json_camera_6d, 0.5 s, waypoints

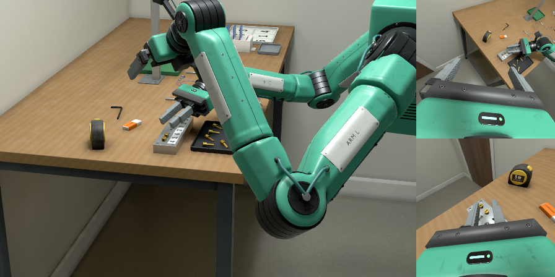R -101 -46 1805, -66 60 -45, -70 -29 65, 28. L -103 -148 1425, -42 32 85, 82 -27 51, 110. Camera 1534, 1 -92 -39
{"right": {"position": [-0.101, -0.046, 1.805], "rotation": [-0.261, -0.745, -0.614, -0.703, -0.289, 0.649], "gripper": 0.028}, "left": {"position": [-0.103, -0.148, 1.425], "rotation": [-0.393, -0.907, 0.150, 0.816, -0.269, 0.512], "gripper": 0.110}}

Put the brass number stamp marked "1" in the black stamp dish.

{"right": {"position": [-0.105, -0.021, 1.810], "rotation": [-0.254, -0.752, -0.608, -0.709, -0.282, 0.646], "gripper": 0.028}, "left": {"position": [-0.102, -0.148, 1.424], "rotation": [-0.392, -0.907, 0.151, 0.816, -0.267, 0.513], "gripper": 0.110}}
